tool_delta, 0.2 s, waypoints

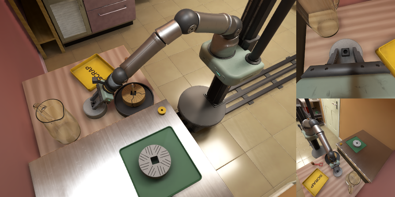R -278 884 537, -68 70 -24, -33 0 94, 45. Base. Camera 944, 0 84 54, 100 0 0

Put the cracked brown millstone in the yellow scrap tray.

R499500474501500501500
